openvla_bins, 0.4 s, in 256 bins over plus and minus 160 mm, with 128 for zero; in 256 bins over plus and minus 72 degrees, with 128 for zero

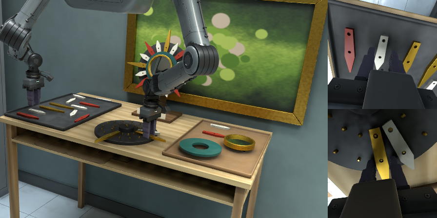R -64 107 1479, -9 96 28, 53 -19 82, 31. L -634 -34 1686, -9 96 28, 39 -23 89, 31. Base. Camera 1358, 9 -95 -28

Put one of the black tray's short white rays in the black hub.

131 113 125 128 128 128 85 148 132 120 128 129 128 85 128 128 128
